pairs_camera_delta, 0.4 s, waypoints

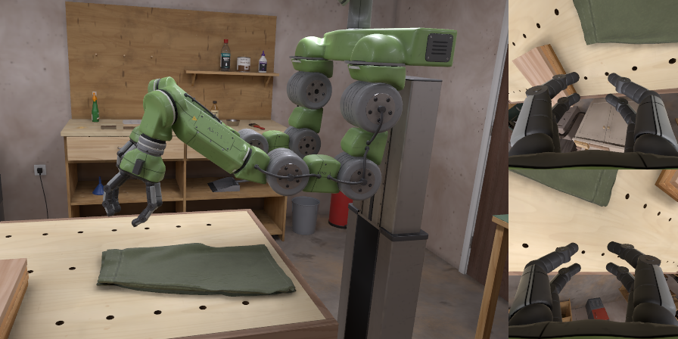R -347 14 1319, -37 92 14, -75 -20 -63, 42, tips 18 -29 147, 18 29 147, -18 29 147, -18 -29 147. L -283 98 1011, -37 92 16, 93 38 -2, 42, tips 18 29 147, 18 -29 147, -18 -29 147, -18 29 147. Base. Camera 1478, 5 -97 -25

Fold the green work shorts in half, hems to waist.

R: position x=-2 y=+10 z=-6 rotation rx=+9.1 ry=-22.6 rz=-7.0 grip=+1 index index_x=+0 index_y=+0 index_z=+0 middle middle_x=+0 middle_y=+0 middle_z=+0 ring ring_x=+0 ring_y=+0 ring_z=+0 | L: position x=-2 y=+8 z=+2 rotation rx=-7.7 ry=+23.8 rz=+1.1 grip=+1 thumb thumb_x=+0 thumb_y=+1 thumb_z=+0 index index_x=+0 index_y=+0 index_z=+0 middle middle_x=+0 middle_y=+0 middle_z=+0 ring ring_x=+0 ring_y=+0 ring_z=+0
